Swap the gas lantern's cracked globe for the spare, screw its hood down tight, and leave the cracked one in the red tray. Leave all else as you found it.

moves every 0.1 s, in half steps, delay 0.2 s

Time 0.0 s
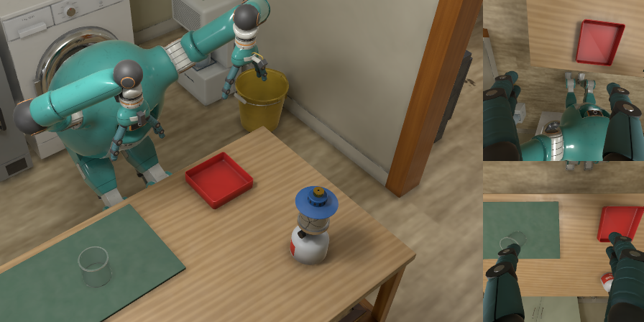C546 R440796546500600500574500568126t500425646i512574647m488574647e374773544 L512795611500600499425500433127t500575645i512426647m488426647e520773676

hold
R500496500 L500496500
R499486501e499490501 L499486501e499488501
R499474501e497476503 L499474501e496474504
R499464501499500499500e497464506 L499464501e493462504
R499456501e500458508 L499456501e493458502
R500448500e503454511 L499448501499500499500e490456499
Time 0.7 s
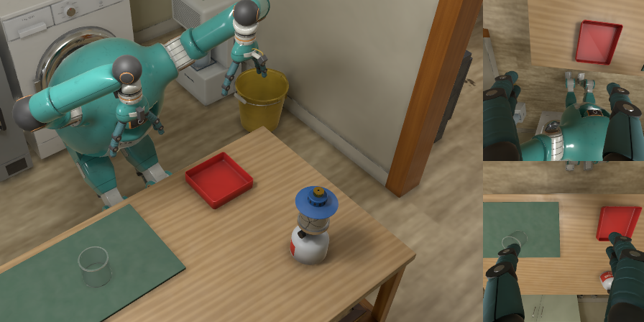C546 R440791547500600500574500568126t500425646i512574647m488574647e374770545 L511791611500600499425499433127t500575645i512426647m488426647e519770677

R500448500e503454511 L500448500e490456499
R499456501e500458508 L500456500e493458499
R499458501e499458507 L500458500e493458502
R500458500e499458507 L500458500e493458502
R500456500e499456507 L500456500e493456502
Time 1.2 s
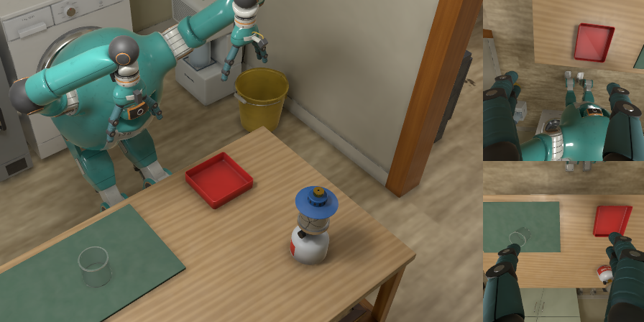C546 R440778547501600499574500568126t500425646i512574647m488574647e374758548 L511777612501600498425499433127t500575645i512426647m488426647e517758677

R500454500499500499500e499456507 L499454501e493454502
R499456501e499458507 L499456501e494456503
R499456501e499456507 L499456501499500499500e494458503
R499456501e499456507 L499456501e494458503
R499456501e497456509 L499456501e492456503
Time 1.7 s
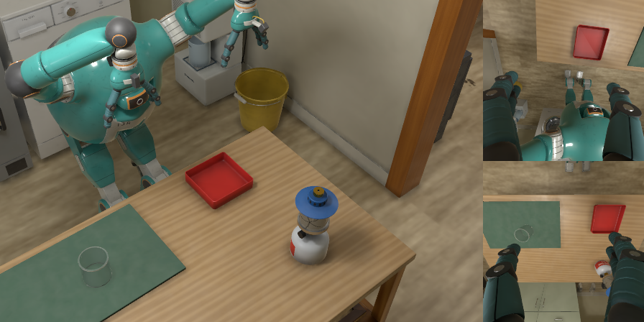C546 R439766547501600499574500567126t500425646i512574647m488574647e374746550 L511765612501600498425499433127t500575645i512426647m488426647e514746677

R500456500e499456510 L500456500e490454502
R500460500e500458508 L500460500e492458500
R500462500e499460510 L500460500e492458500
R501464499e500462508 L501464499e490460499
R503472497e500464508 L503472497e490464502
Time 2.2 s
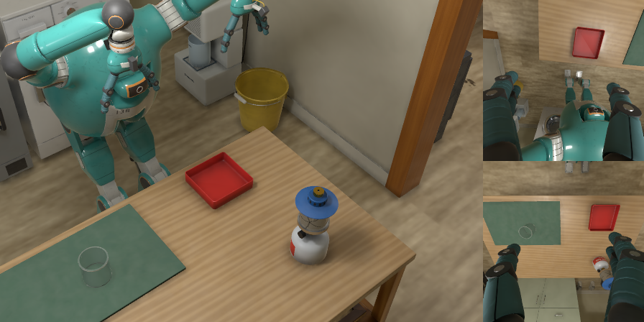C546 R439754547501600499574500568126t500425646i512574647m488574647e374734552 L511753612501600498425499433127t500575645i512426647m488426647e512734678

R504486496501500501500e500472508 L504486496501500501500e490470502
R504502493 L505502494503500503500
R505508494501500501500
L503504497
L499492501
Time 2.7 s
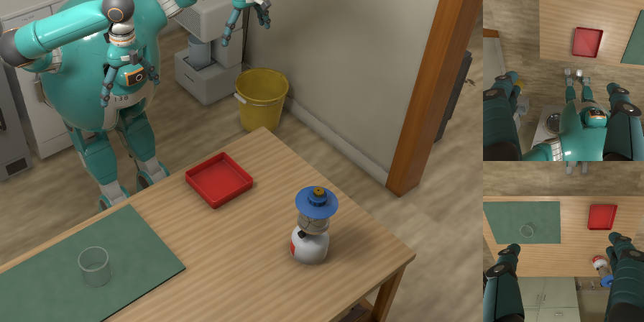C546 R440750546500600500574500568126t500425646i512574647m488574647e374726554 L512749611499600500425499433127t500575645i512426647m488426647e510725678

hold
hold
B505503497
B514508490
R504500498 B520512485
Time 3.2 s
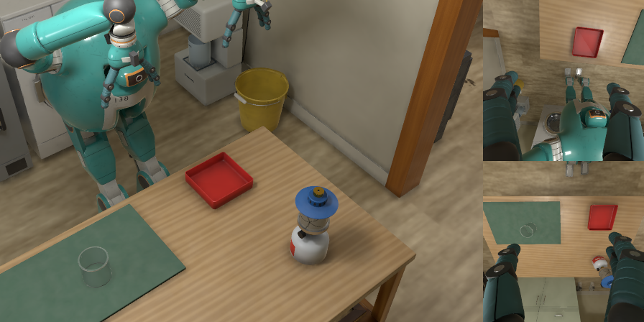C546 R440750546500600500574500568126t500425646i512574647m488574647e375727554 L512749611500600499425499433127t500575645i512426647m488426647e510726677

B518511487
hold
B502501499
hold
B501501499
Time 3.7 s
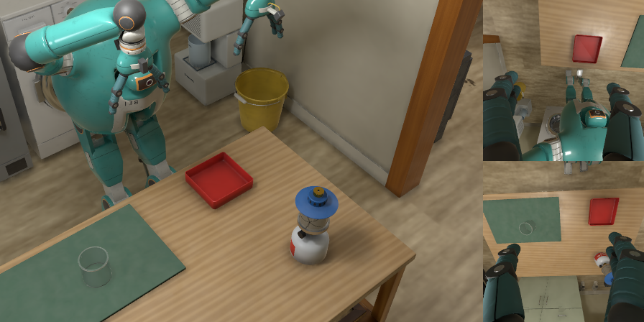C546 R446750542500600500576500565126t500425646i512574647m488574647e379727552 L520750604499600500423499436127t500575645i512426647m488426647e519726670

B503502498
B504502497
B505503497
B505503497
B506503496
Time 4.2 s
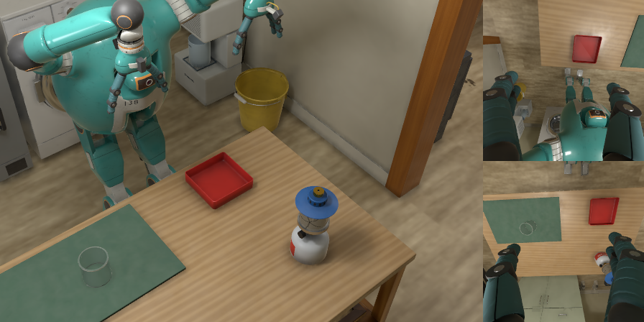C546 R445750541500600500577500564126t500425646i512574647m488574647e379727552 L519749603500600500423499437127t500575645i512426647m488426647e520726669

B506504495
B507505495
B507505495
B508505494
B508505494
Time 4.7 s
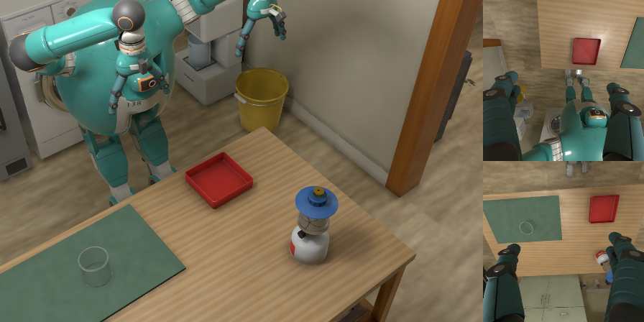C546 R447750539500600500578500563126t500425646i512574647m488574647e381727551 L522749600500600499422499438127t500575645i512426647m488426647e523726666

B509505494
B509505494
B509505494
B509505494
B509506493
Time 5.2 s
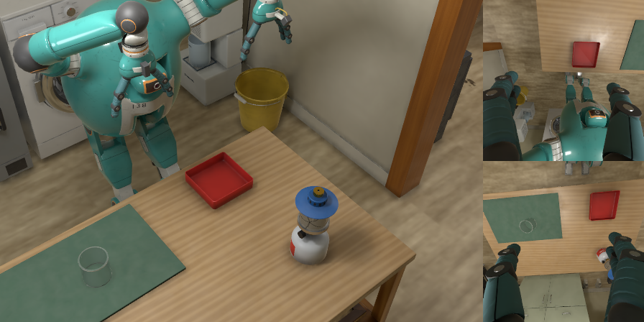C546 R449750537500600500579500561126t500425646i512574647m488574647e384727550 L525749595500600499420499440127t500575645i512426647m488426647e529726662

B509506493
B509506493
B509505494
B509505494
B508505494
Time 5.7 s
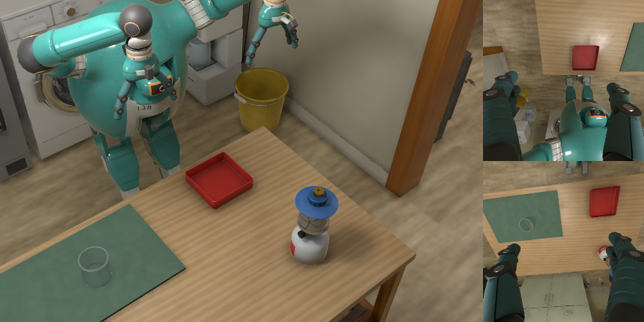C546 R451750534500600500581500559126t500425646i512574647m488574647e386727549 L529749591500600499419499442127t500575645i512426647m488426647e534726657

B508505494
B508504495
B507504495
B506504496
B506504496
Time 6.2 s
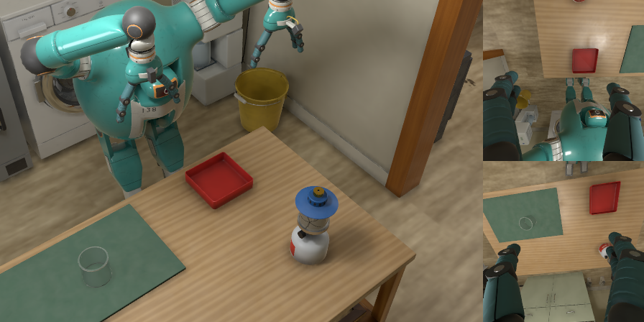C546 R453750532500600500582500558126t500425646i512574647m488574647e389727547 L532749587500600499418499443127t500575645i512426647m488426647e539726652

B506503496
B505503496
B504502497
B503502498
hold
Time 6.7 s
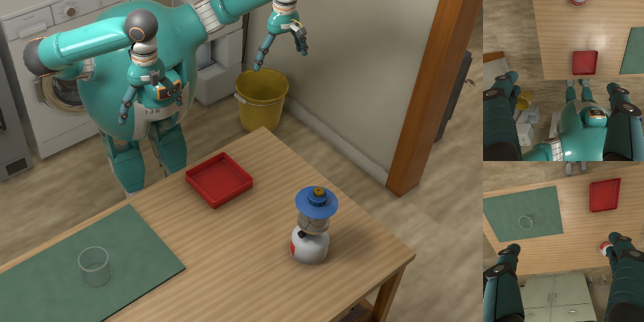C546 R455750529500600500583500556126t500425646i512574647m488574647e391727546 L535749583500600499417499445127t500575645i512426647m488426647e542726649

B501501499
hold
hold
hold
hold
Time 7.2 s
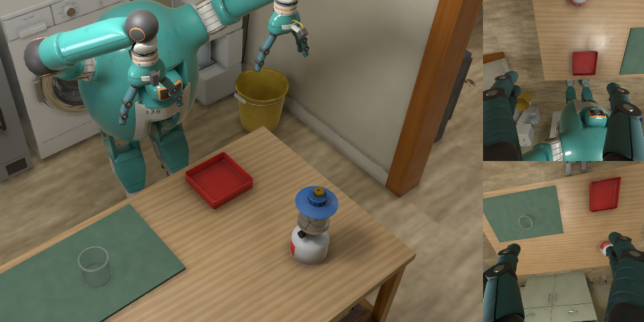C546 R455750529500600500583500556126t500425646i512574647m488574647e391727546 L535749582500600499416499445127t500575645i512426647m488426647e543726648

hold
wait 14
R510512500504504498500e499498502 L499502497500510500500t500495500i500505500m500505500e496496502
R520524499506510495500e499496502 L499504494500522500500t500488500i500512500m500512500e492492504
R531538497511518491500e499498502 L498506492500526500500t500488500i500512500m500512500e492490502
R539548496514524487500e501506496 L498508492500524500500t500490500i500511500m500511500e492490502
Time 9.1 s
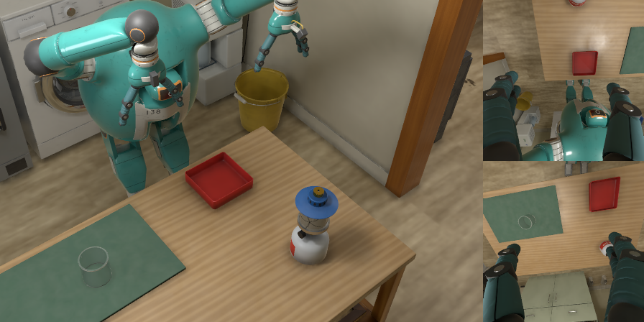C546 R456751529501600501584499555126t500425646i512574647m488574647e391726546 L535749582500600499415499448127t500574646i512427647m488427647e543726648

R542554495515526486500 L500510490500524500500t500493500i500511500m500511500
R542558495517528485500 L499512487500526500500t500495500i500511500m500511500
R542554495517528485500 L497512486500526500500t500495500i500511500m500511500
R542552495517528485500 L497516483500526500500t500494500i500511500m500511500
R539550496516528484500 L495518482500524500500t500492500i500511500m500511500
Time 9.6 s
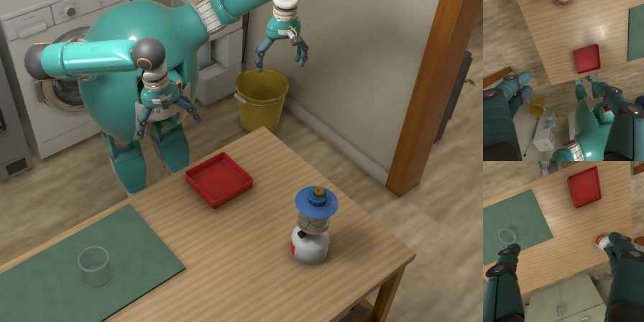C546 R466763528513598512592484535126t500425646i512574647m488574647e391730544 L534751580500600499405499470095t500558646i512446647m488446647e542724647

R538550497517528485500 L495520479500524500500t500492500i500511500m500511500
R536548498517528485500 L496520478500524500500t500491500i500512500m500512500
R534546497516528484500 L496520478500526500500t500491500i500512500m500512500
R534546497517528483500 L496522478500526500500t500491500i500505500m500505500
R534546497519528484500 L494522477500526500500t500491500i500506500m500506500
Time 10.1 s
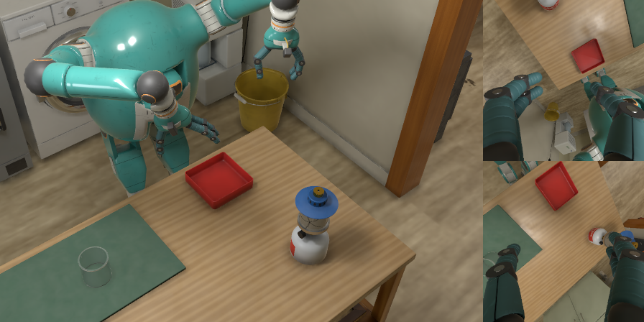C546 R478777528530593522594468505126t500425646i512574647m488574647e390737539 L533756574500600500400500493069t500548646i512462647m488462647e542727643

R533544498517528485500 L495522475500524500500t500489500
R533542498517528485500e491508496 L497522476500524500500t500499499i500502499m500502499
R533542498517528485500e495492504 L496522478500526500500t500491498i500508498m500508498e494506484
R533542498516528484500e501486506 L495522479500526500500t500496500i500501500m500501500
R532540500516528484500e504488505 L495520479500524500500t500495500
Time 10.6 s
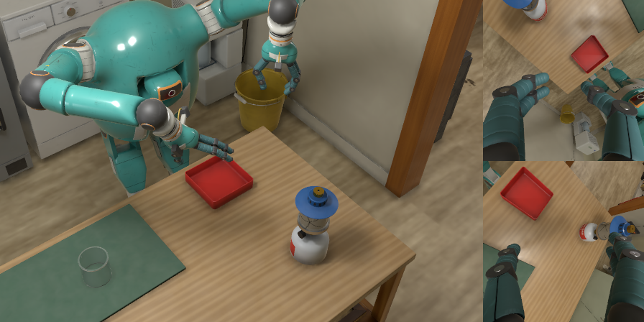C546 R487789527550583526586456474126t500425646i512574647m488574647e387743536 L532762568500600500401500517047t500535646i512471647m488471647e541731637

R530544499517528485500e507498500 L497524476500524500500t500496500i500501500m500501500
R533540498517528485500e508502498 L495522475498526499500t500499500i500498500m500499500
R533544498517528485500e511510495 L495524475500526500500i500499500m500499500
R532540500516528484500e509512494 L494520477500524500500
R532540500516528484500e507522490 L494520477500524500500
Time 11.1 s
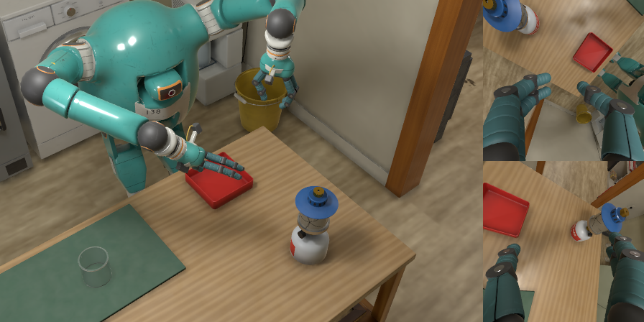C546 R496801527567571523569453445126t500425646i512574647m488574647e389742537 L531768562500600500408500540038t500529645i512474646m488474646e540733632

R532544500517528485500e511528488 L496524478500526500500
R533544498517528485500e516532487 L496522478500526500500
R534542499517528485500e515538486 L496520478500524500500
R533544501517528485500e513552482 L494524477500524500500
R534542499516528484500e511562481 L495520475498526499500
